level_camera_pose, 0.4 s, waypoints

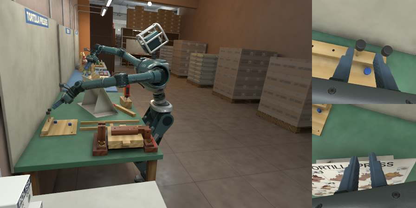R -577 249 1724, -38 82 -42, -75 0 66, 18. L -628 447 1257, -72 65 -23, -31 -1 95, 34. Base. Camera 1387, 2 29 96, 100 -8 0
R356562681462582458425500566018 L343612564428565477469499595034 B500500500

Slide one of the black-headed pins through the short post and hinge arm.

L334621559428565477469499595034
